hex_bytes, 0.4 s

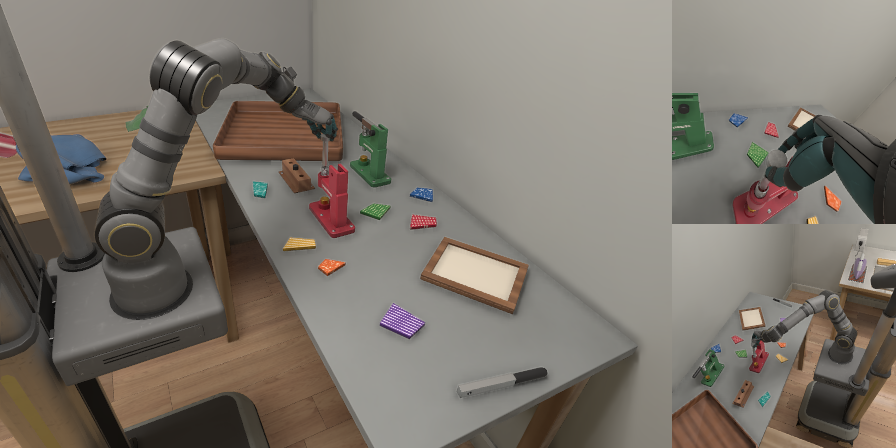R -15 448 999, 20 91 37, 89 -1 -45, 12, tips 13 22 104, 13 55 105, 5 38 52. Base. Camera 1473, 2 58 81, 100 -3 0

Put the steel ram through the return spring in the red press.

79C7FE8E2800800800FFF800800800800800800800800800800800800
